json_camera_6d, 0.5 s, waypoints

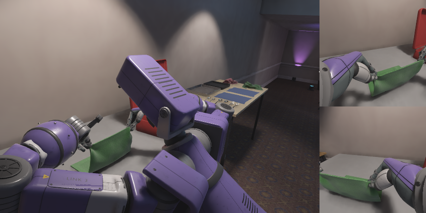R -145 102 1087, -47 87 -16, -79 -33 52, 0, tips 15 43 124, 22 51 126, 4 44 122, -12 47 122. L -283 152 893, 23 65 73, 76 35 -55, 0, tips 18 -44 124, 22 -57 128, 5 -44 122, -13 -47 122. Base. Camera 604, 9 -95 -31
{"right": {"position": [-0.145, 0.102, 1.087], "rotation": [-0.399, -0.369, -0.839, -0.787, -0.333, 0.520], "gripper": 0.000, "thumb": [0.015, 0.043, 0.124], "index": [0.022, 0.051, 0.126], "middle": [0.004, 0.044, 0.122], "ring": [-0.012, 0.047, 0.122]}, "left": {"position": [-0.283, 0.152, 0.893], "rotation": [0.611, -0.679, 0.408, 0.757, 0.348, -0.554], "gripper": 0.000, "thumb": [0.018, -0.044, 0.124], "index": [0.022, -0.057, 0.128], "middle": [0.005, -0.044, 0.122], "ring": [-0.013, -0.047, 0.122]}, "base": [0.000, 0.000, 0.000]}

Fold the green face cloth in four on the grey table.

{"right": {"position": [-0.126, 0.131, 1.081], "rotation": [-0.398, -0.370, -0.839, -0.787, -0.332, 0.520], "gripper": 0.000, "thumb": [0.022, 0.086, 0.095], "index": [0.017, 0.021, 0.109], "middle": [0.005, 0.036, 0.117], "ring": [-0.012, 0.047, 0.122]}, "left": {"position": [-0.264, 0.182, 0.887], "rotation": [0.610, -0.679, 0.409, 0.757, 0.345, -0.555], "gripper": 0.000, "thumb": [0.023, -0.087, 0.095], "index": [0.018, -0.022, 0.110], "middle": [0.005, -0.037, 0.118], "ring": [-0.013, -0.047, 0.122]}, "base": [0.000, 0.000, 0.000]}
